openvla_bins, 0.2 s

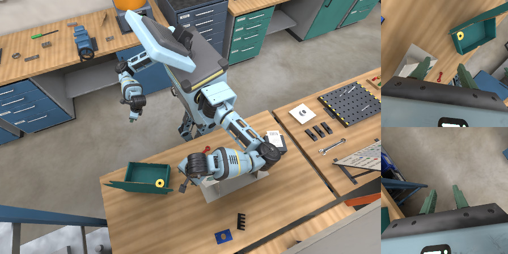R -387 -61 1228, -43 42 80, 2 -88 48, 40. L -16 225 841, -20 44 88, -73 -67 17, 67. Base. Camera 1151, -4 -49 -87

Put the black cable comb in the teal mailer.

128 128 128 128 128 128 92 170 135 115 137 94 110 155 128 128 128
